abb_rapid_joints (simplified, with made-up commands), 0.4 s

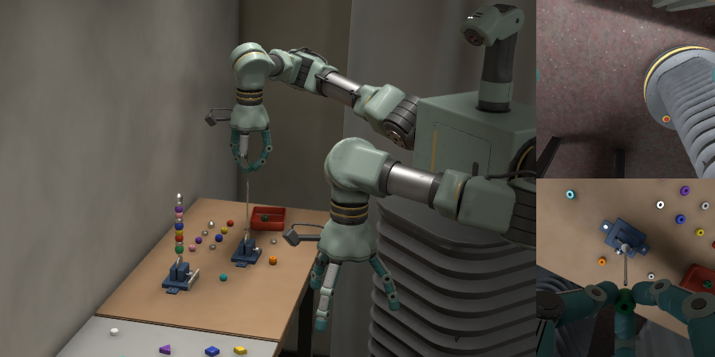R joints 141 81 -123 120 -120 127 -54, 339 -430 234, 0 0 -100, -68 -74 0, 14, tips 0 -15 146, 12 7 146, -14 7 146. L joints 102 36 -92 101 -117 114 -63, 494 170 202, 0 0 -100, 0 -100 0, 142, tips 0 82 147, 71 -41 147, -71 -41 147. Torso joints 330. Base. Camera 1225 1135 844, -49 -81 -34, -86 51 2
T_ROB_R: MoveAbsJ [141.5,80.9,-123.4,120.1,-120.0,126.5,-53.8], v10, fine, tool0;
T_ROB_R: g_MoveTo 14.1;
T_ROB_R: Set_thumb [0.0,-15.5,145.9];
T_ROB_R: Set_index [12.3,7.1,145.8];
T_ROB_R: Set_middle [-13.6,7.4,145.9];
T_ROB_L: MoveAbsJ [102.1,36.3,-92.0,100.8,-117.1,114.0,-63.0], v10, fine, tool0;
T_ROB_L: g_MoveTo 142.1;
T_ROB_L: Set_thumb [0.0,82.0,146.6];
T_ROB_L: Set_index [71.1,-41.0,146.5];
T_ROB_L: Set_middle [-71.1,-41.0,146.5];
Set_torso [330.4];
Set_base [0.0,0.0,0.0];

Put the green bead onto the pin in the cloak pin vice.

T_ROB_R: MoveAbsJ [140.3,81.5,-123.6,120.9,-120.1,125.4,-52.7], v20, fine, tool0;
T_ROB_R: g_MoveTo 0.0;
T_ROB_R: Set_thumb [0.0,-7.6,142.1];
T_ROB_R: Set_index [3.7,2.1,141.0];
T_ROB_R: Set_middle [-4.3,0.7,140.8];
T_ROB_L: MoveAbsJ [102.1,36.3,-92.0,100.9,-117.1,114.0,-62.9], v10, fine, tool0;
Set_base [0.1,0.2,0.0];
